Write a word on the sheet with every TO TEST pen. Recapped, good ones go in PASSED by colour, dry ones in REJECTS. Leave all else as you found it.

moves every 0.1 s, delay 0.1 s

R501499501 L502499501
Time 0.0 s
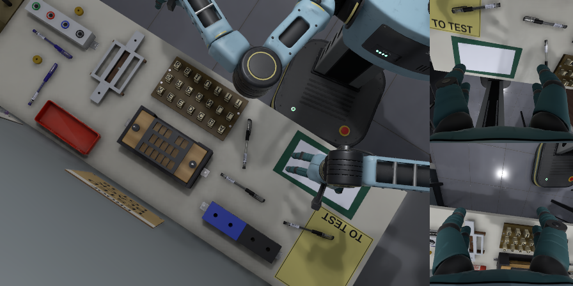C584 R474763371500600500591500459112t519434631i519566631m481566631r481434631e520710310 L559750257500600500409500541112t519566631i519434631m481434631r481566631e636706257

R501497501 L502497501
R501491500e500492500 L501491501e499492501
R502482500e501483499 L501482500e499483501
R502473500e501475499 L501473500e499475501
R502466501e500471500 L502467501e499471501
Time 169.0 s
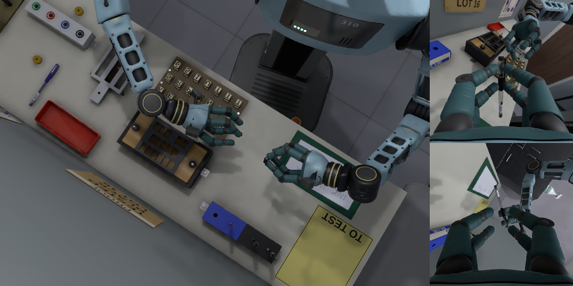C584 R511752283592527472537417541024t518480631i519520631m481520631r481480631e438710368 L534752266412536531508446584005t519510631i519489631m481488631r481510631e635758297

R558489483506501467500e524564477 L510480482549491512500
R551490486505501473500e527559483 L510481484544494511500
R541492489504501482500e525546488 L508485487536497509500
R534494491502501489500e522534490 L506489492525498506500
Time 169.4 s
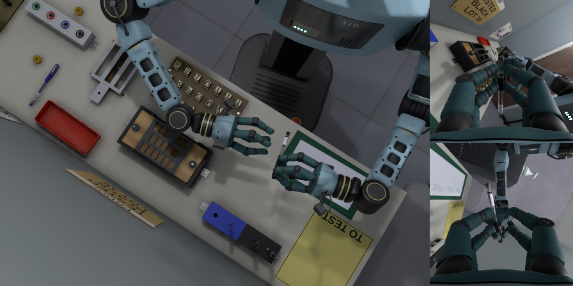C584 R529748277596495472506406535024t518480631i519520631m481520631r481480631e444728359 L537745260406506533510411545005t519510631i519489631m481488631r481510631e632761301

R528496493e518526492 L503494496
R522497495e514518493
Re508511496
R506499499
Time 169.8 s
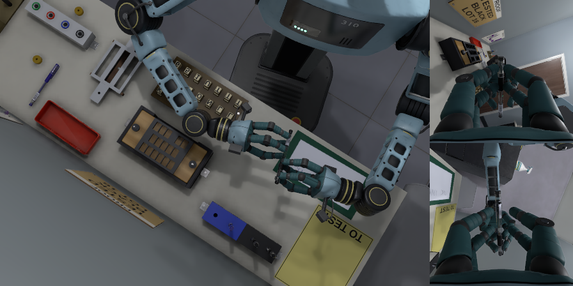C584 R538747274595489472499406534024t518480631i519520631m481520631r481480631e450738356 L538742258406498533513405530005t519510631i519489631m481488631r481510631e631761303

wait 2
R501499501
Rt500503500i500497500m500497500r500503500
R501501500t500503499i500495499m500496499r500505499
R501503500499501500500t500503500i500497500m500497500r500503500
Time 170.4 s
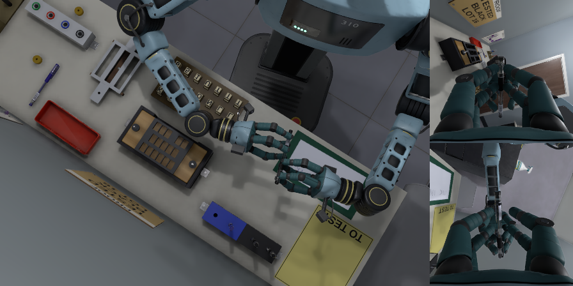C584 R539747274595489471500406534021t518482631i519519631m481519631r481481631e451739356 L538742258406498533513405530005t519510631i519489631m481488631r481510631e631761302

R501503500t500504500i500496500m500496500r500504500e505506502
Ri500496501m500497501r500504501
Rt500504500i500496500m500496500r500504500
Rt500504500i500495500m500496500r500505500
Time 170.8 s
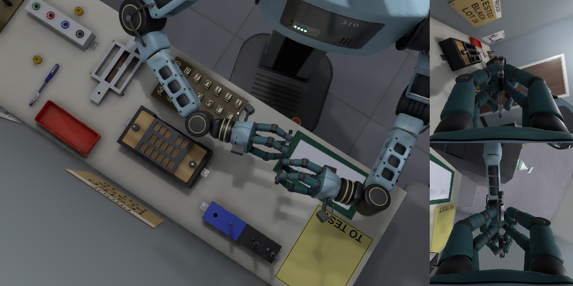C584 R539747273595489471500406535013t518486631i519515631m481515631r481485631e452740356 L538742258406498533513405530005t519510631i519489631m481488631r481510631e631761303

Rt500504500i500495500m500495500r500505500
Rt500504500i500495500r500505500 Lt500494498m500505499r500493498
Rt501500500i500499500m500500501r500501500
Rt500503498i500494497m500495497r500506497
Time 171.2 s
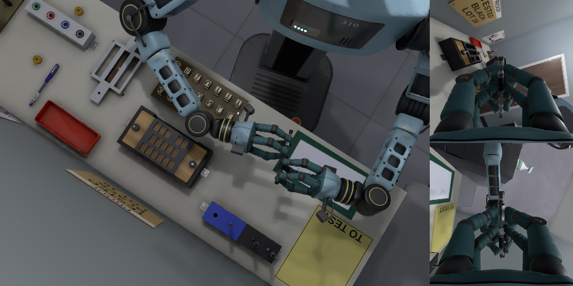C584 R539748273595489471500406535007t518489631i519512632m481512631r481488632e452741356 L538742258406498533513405530005t519510631i519489631m481488631r481510631e631761303

Rt500506497i500489495m500490495r500510495
Rt500508497i500486494m500487494r500514494
Rt500508497i500487494m500489495r500513494
hold
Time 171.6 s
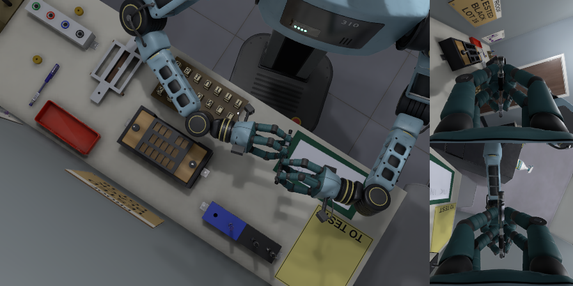C584 R539748273595489471500406535005t518489630i519510631m481510630r481489631e452741356 L538742258406498533513405530005t519510631i519489631m481488631r481510631e631761303

hold
Lt500497499i500505499m500503499r500496499
Lt500499500i500501500m500501500r500499500
Lt500502500i500498500m500498500r500502500
Lt500504500i500496500m500496500r500504500
Lt500506499i500495499m500494499r500506499
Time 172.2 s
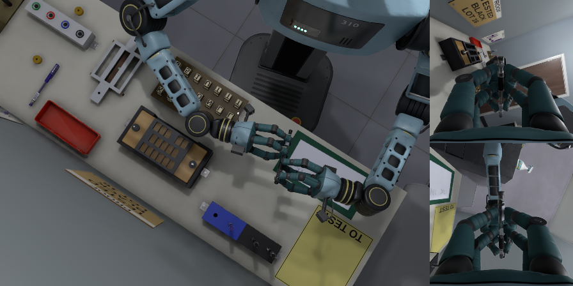C584 R539748273595489471500406534005t518489630i519510631m481510630r481489631e452741356 L538742258406498533513405530008t519511631i519487632m481487632r481512632e631761303

Lt500505500i500497500m500496500
Lt500503500m500499500
Lr500501500
R502501500499500501500 L502500500500500499500t500504500i500497500m500497500r500504500
R504504498499499505500 L506501499500499496500
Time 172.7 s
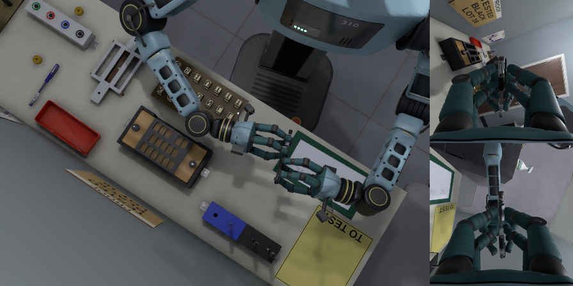C584 R539747273595489471500406535005t518489630i519510631m481510630r481490631e452741356 L538742258406498533513405530017t519517631i519483632m481483631r481517631e631761303

R508509495497497510500e502499488 L512504497501496490500
R514515491495495518500e502495478 L521507493501493483500t500501500
R519520487493494526500 L529510490502491475500
R524524482492493532500 L536513487502489469500
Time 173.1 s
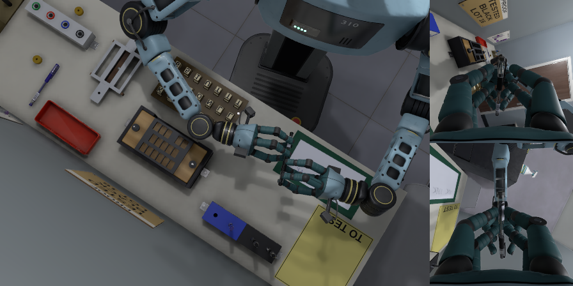C584 R541750272596497474508407537005t518489630i519510631m481510630r481490631e453740353 L541744257405507529502404529023t519520631i519481632m481480631r481520631e635760302

R525526479491492537500 L540515484502487465500
R526525478491491539500 L542517483502486463500
R525523477490491539500 L540517483502486463500
R522519479491492536500 L537516484501488466500
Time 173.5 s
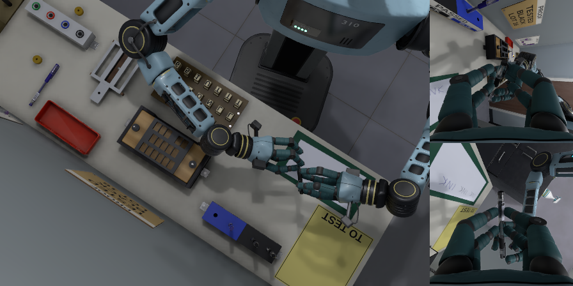C584 R550760265593532481537420547005t518489630i519510631m481511630r481490631e454733337 L553750251411542517463410525023t519520631i519480632m481480631r481520631e649752298

R518515482492494530500e519466453 L530513487501490471500
R513510487494496523500 L522510491501492479500
R508506492496497515500 L514506495501495486500
L507503498
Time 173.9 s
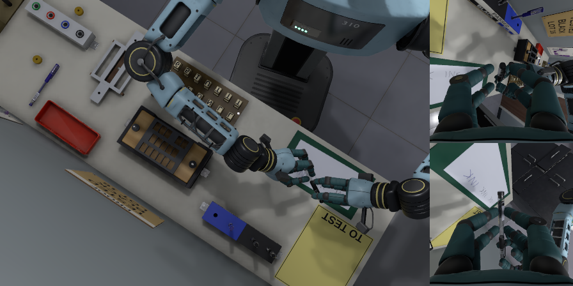C584 R556766259577562485558442557005t518489630i519510631m481511630r481490631e459723321 L564755246429570507432429518024t519520631i519480632m481480631r481520631e655744292

L502501500500499497500
L500500501
hold
hold
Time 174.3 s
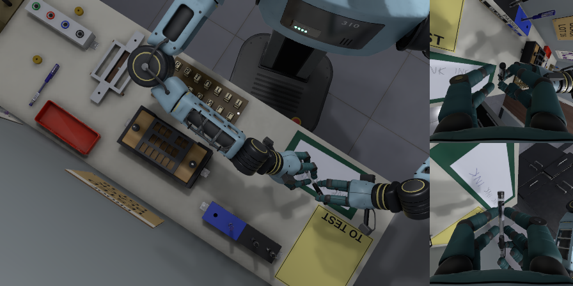C584 R557767257573567485561447559005t518489630i519510631m481511630r481490631e461720318 L566756245433574506428433516024t519520631i519480632m481480631r481520631e656742291

hold
hold
L499499501
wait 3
Rt500509496i500485492m500486493r500515493 L499498502
Rt500515493i500476487m500477488r500523488 L499497503t500495500i500506500m500506500r500495500
Rt500517491i500474484m500474485r500526485
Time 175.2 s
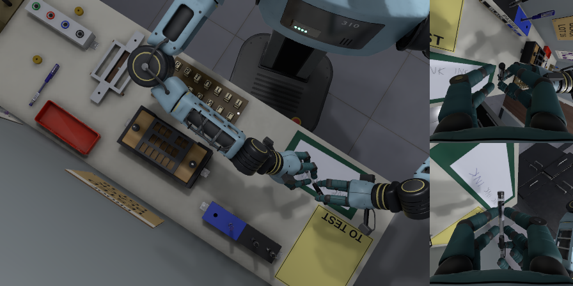C584 R557767257573566485561447559004t518490630i519510631m481510630r481490631e461720318 L566756245433574506428433516023t519520631i519481632m481480631r481520631e655742291

Ri500474484 Lt500495500i500506500
Lt500495500i500506500m500506500r500495500
Rt500516492 Lt500495500i500506500m500506500r500495500
Lt500495500i500502499m500506500
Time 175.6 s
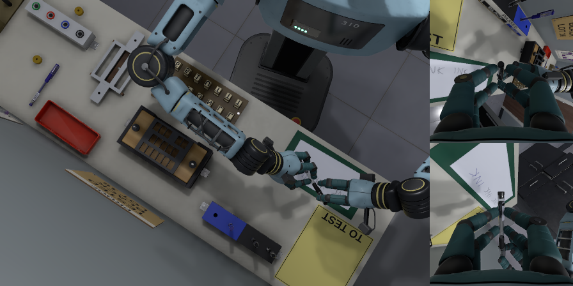C584 R557767257573566485561447559003t518490630i519510630m481510630r481490630e461720318 L566756245433574506428433516010t519513631i519487632m481487631r481514631e656742291

Lt500495500m500506500r500495500
Lt500501500i500500499m500506500r500495500
Lt500501500
Lr500495500
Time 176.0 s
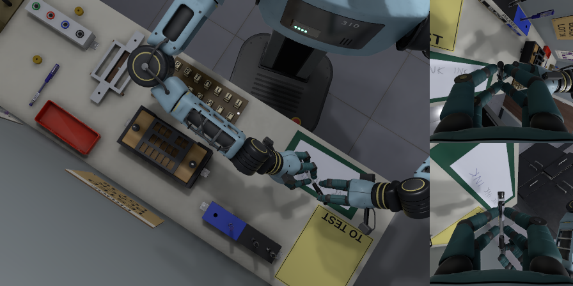C584 R557767258573566485561447559003t518490630i519510630m481510630r481490630e461720318 L566756245433574506428433516009t519511631i519486632m481494631r481509631e656742291

Lt500498499i500502499m500502499r500499499
Lt500492497i500513495m500512494r500489495
Lt500485493i500523489m500522487r500480488
Lt500482491i500529484m500528482r500474484
hold
Lt500483491m500526483
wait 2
L502496497t500476486i500537474m500535472r500465474
L503493493t500474483i500540469m500537467r500462469
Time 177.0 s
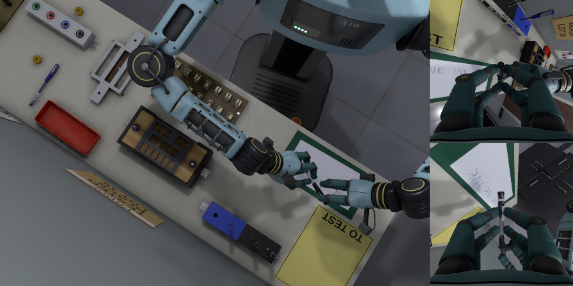C584 R557767257573566485561447559003t518490630i519510630m481510630r481490630e461720318 L566756245433574506428433516004t519509630i519489631m481497630r481507630e656742291

L505491489t500473483i500540468m500538466r500462468
R500501502 L506489486i500540468
L506489486
L506489486
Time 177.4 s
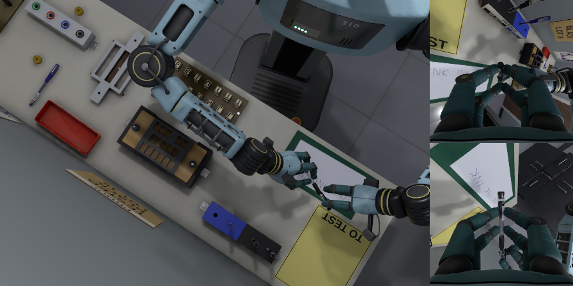C584 R557767257573566485561447559003t518490630i519510630m481510630r481490630e461720318 L568753241433574506428433516003t518508630i519489631m481497630r481506630e655741289

L506489487
L506490489
L504493493
hold
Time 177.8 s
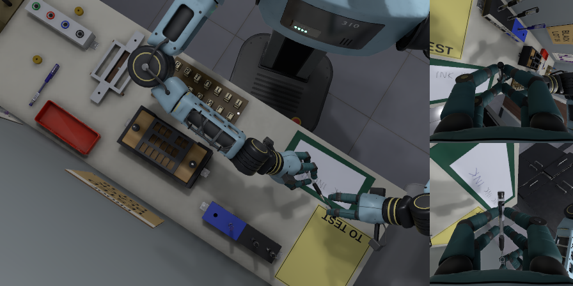C584 R557767257573566485561447559003t518490630i519510630m481510630r481490630e461720318 L569750237433574506428433516003t518508630i519489631m481497630r481506630e654740286

hold
hold
R499503505502503500500t500519490i501470480m501470481r501530481 L501496495t500475485i500540469m500537468r500463470
R500505508506507500500t500521489i501467478m501468479r501532479 L504492489t500476486i500538471m500536470r500464472
R508506505515519498500t500521488i501467477m501467477r501533478 L507485479t500477486i500537472m500535471r500465473
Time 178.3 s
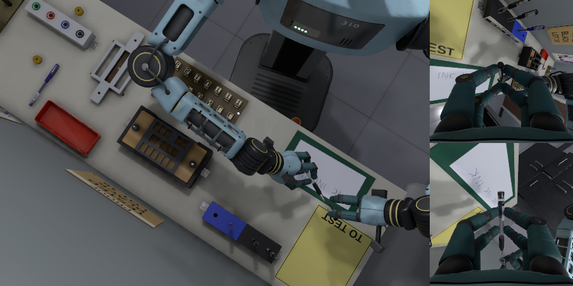C584 R557767258573567484561447558003t518490630i519510630m481510630r481490630e461720318 L570749236433574506428433516003t518508630i519489631m481497630r481506630e653739285

R516505498525531496500r501533478 L509481473t500477487i500537473m500534472r500466474
R524504493533540494500r501533478 L509482473t500478487i500536474m500534473r500467475
R528504490537545492500 L508485479m500533473
R529503489538548490500e525497481 L505490488
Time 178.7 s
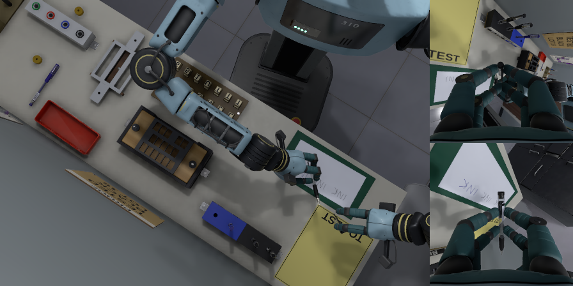C584 R561770257570568480571434525003t518490630i519510630m481510630r481490630e463720316 L572744228433574506428433516003t518508630i519489631m481497630r481506630e651736280

R529503489538550489500 L502495495
R529503490538550488500 Lt500479488i500535475m500533474r500468476
R529503489537551486500
R529503489536551485500
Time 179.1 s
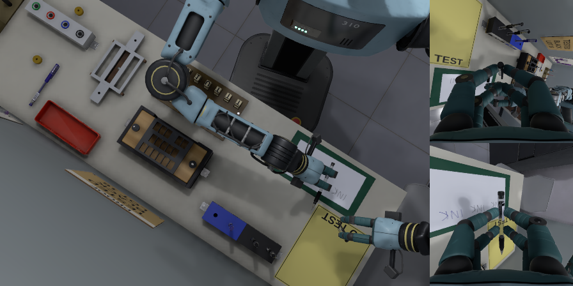C584 R571771253565571472557430457003t518490630i519510630m481510630r481490630e472720310 L574742224433574506428433516003t518509630i519489631m481497630r481506630e649735278

R529503489535552484500
R529503489534552483500
R529503489533552482500
R529503489531552481500e538523501
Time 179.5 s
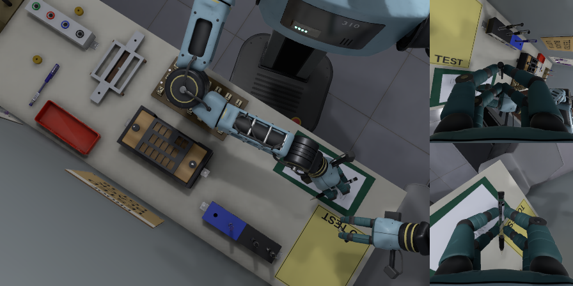C584 R581772248559572465506452412003t518490630i519510630m481510630r481490630e482726307 L574742224433574506428433516003t518509630i519489631m481497630r481506630e649735278

R527504490529550480500
R522507492524541483500
R516511494517531487500
R509514497510519492500
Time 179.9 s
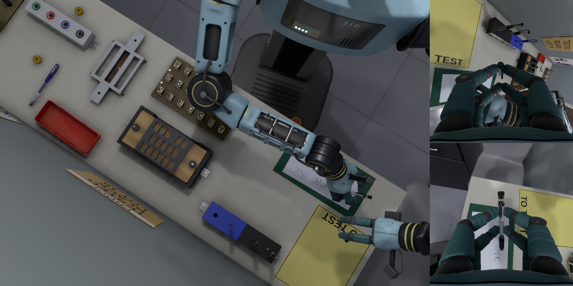C584 R590774244554573458450488414003t518490630i519510630m481510630r481490630e495734308 L574742224433574506428433516003t518509630i519489631m481497630r481506630e649735278

R504516499505511496500
R501512501
hold
hold
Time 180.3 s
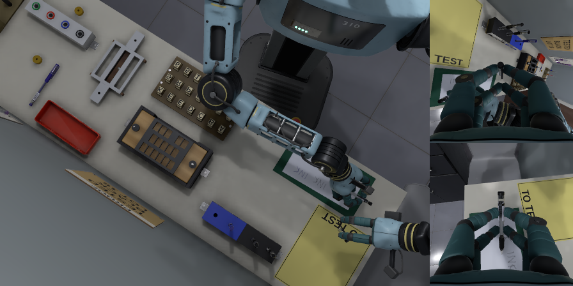C584 R592779243551573456435500424003t518490630i519510630m481510630r481490630e500738309 L574742224433574506428433516003t518509630i519489631m481497630r481506630e649735278

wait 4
R498499501
hold
hold
hold
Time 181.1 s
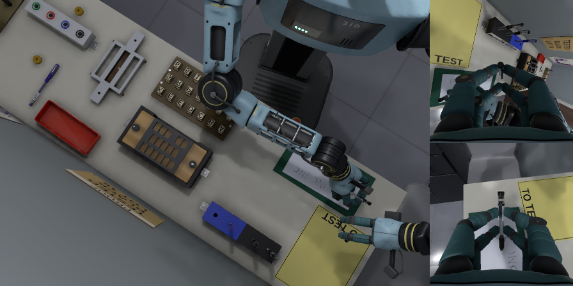C584 R592780243551573456435500424003t518490630i519510630m481510630r481490630e500738310 L574742224433574506428433516003t518509630i519489631m481497630r481506630e649735278

hold
R500500502 Lt500480489m500532475r500468477
R500501502
R500502502
R499502501
R499502501
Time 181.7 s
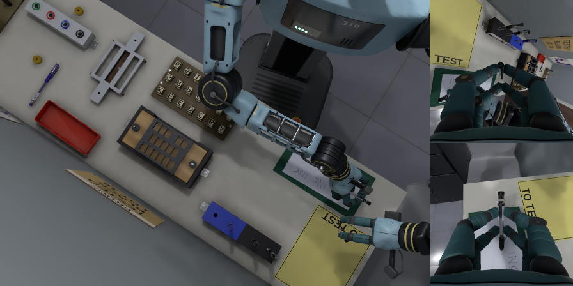C584 R592780243551573456435500424003t518490630i519510630m481510630r481490630e500738310 L574742224433574506428433516003t518509630i519489631m481497630r481506630e649735278

R499502501
R499503501
hold
R500502501t500520489i501466476r501533477
